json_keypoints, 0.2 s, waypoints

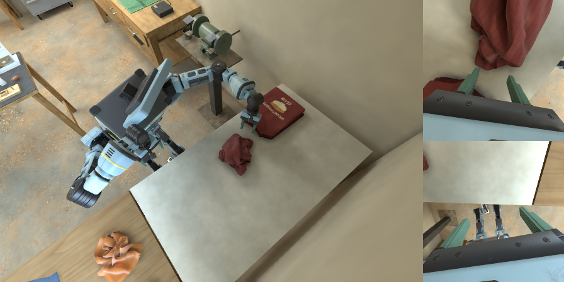R 342 -130 279, 0 0 -100, 0 -100 0, 110. L 595 369 103, 6 -35 -94, -99 -17 0, 62. Base. Camera 897 -256 1215, -34 34 -88, 79 61 -7
{"right": {"points": [341.6, -129.7, 398.5, 341.7, -64.8, 278.5, 341.6, -194.8, 278.5]}, "left": {"points": [587.9, 411.0, 215.1, 555.1, 362.5, 102.8, 635.4, 376.5, 102.9]}, "base": [0.0, 0.0, 0.000]}

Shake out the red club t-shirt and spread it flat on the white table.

{"right": {"points": [341.7, -129.7, 398.5, 341.7, -64.8, 278.4, 341.7, -194.8, 278.5]}, "left": {"points": [591.7, 408.3, 211.3, 558.9, 359.8, 98.9, 639.2, 373.8, 99.0]}}
